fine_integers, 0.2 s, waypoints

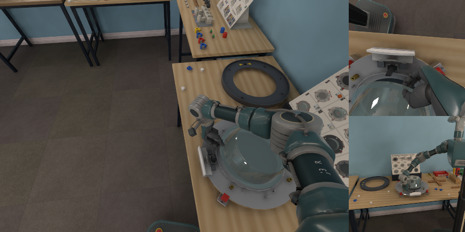R 479 -158 900, -32 -85 -41, 15 39 -91, 1, tips 15 45 121, 24 60 126, 6 60 126, -10 43 56, -22 42 51. Base. Camera 127 7 1597, 56 7 -82, 13 -99 0
47913,-15780,90011,-4550,-24512,15788,51,1525,4486,12065,2364,6034,12566,617,6041,12597,-995,4319,5576,-2183,4191,5105,0,0,0

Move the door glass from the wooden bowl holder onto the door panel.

47976,-15754,89246,-4746,-24812,15328,0,1728,5489,11614,2215,5336,12317,567,4992,12098,-1006,4344,5549,-2104,4110,5097,1,1,4
